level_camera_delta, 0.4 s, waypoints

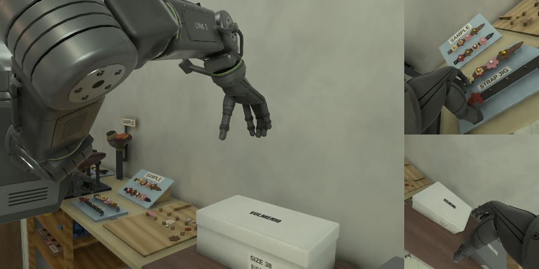R 77 75 614, 0 100 0, 73 0 68, 81, tips 13 -10 103, 18 89 104, 3 90 105, -11 90 102, -24 88 86. L -490 444 1278, 9 99 -6, -71 2 -71, 26, tips 13 -13 91, 13 -66 92, 6 -37 62, -8 -34 55, -18 -33 50. Base. Camera 494, 0 13 99, 100 -2 0

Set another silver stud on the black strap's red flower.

R501500500500500500500 L640484425503502503501t500500500i500500500m500500499r500500500l500500500 B500500500
